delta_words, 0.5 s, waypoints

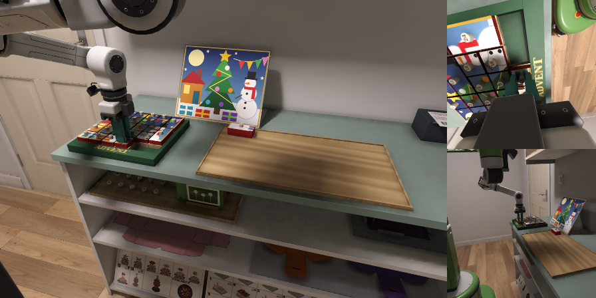R -306 413 744, 0 100 0, -27 0 -96, 19. Base. Camera 467, 0 52 85, 100 0 0

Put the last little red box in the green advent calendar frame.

R right 8 up 22 away 1 open 11 B500500500
